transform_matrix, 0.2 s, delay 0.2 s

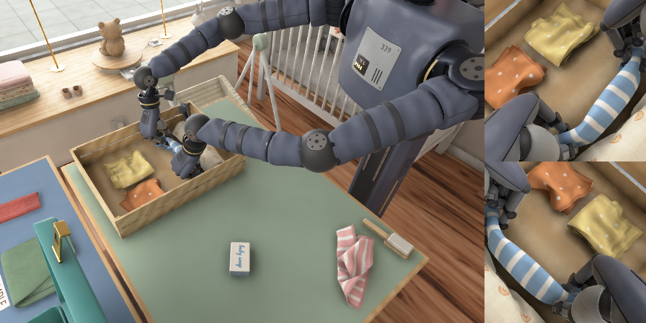R 610 -288 827, -49 -3 -87, 75 50 -44, 0, tips 16 38 126, 20 53 126, 7 45 63, -10 43 56, -22 42 51. L 571 -136 827, -45 -20 -87, -89 7 44, 0, tips 15 -35 125, 19 -52 126, 6 -45 63, -10 -43 56, -22 -42 51. Base. Camera 746 558 1604, -30 -62 -72, -91 41 3
right matrix: -0.449 0.746 -0.491 0.610 0.866 0.499 -0.034 -0.288 0.219 -0.441 -0.870 0.827; gripper: 0.000; thumb: 0.016 0.038 0.126; index: 0.020 0.053 0.126; middle: 0.007 0.045 0.063; ring: -0.010 0.043 0.056; little: -0.022 0.042 0.051
left matrix: 0.032 -0.894 -0.446 0.571 -0.977 0.067 -0.204 -0.136 0.212 0.442 -0.871 0.827; gripper: 0.000; thumb: 0.015 -0.035 0.125; index: 0.019 -0.052 0.126; middle: 0.006 -0.045 0.063; ring: -0.010 -0.043 0.056; little: -0.022 -0.042 0.051
base: 0.000 0.000 0.000

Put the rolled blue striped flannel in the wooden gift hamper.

right matrix: -0.437 0.722 -0.536 0.612 0.869 0.492 -0.045 -0.288 0.231 -0.486 -0.843 0.827; thumb: 0.016 0.058 0.119; index: 0.019 0.035 0.118; ring: -0.010 0.044 0.056
left matrix: 0.044 -0.870 -0.490 0.573 -0.975 0.071 -0.213 -0.136 0.220 0.487 -0.845 0.827; thumb: 0.016 -0.053 0.119; index: 0.019 -0.035 0.119; ring: -0.010 -0.043 0.055; little: -0.021 -0.042 0.051
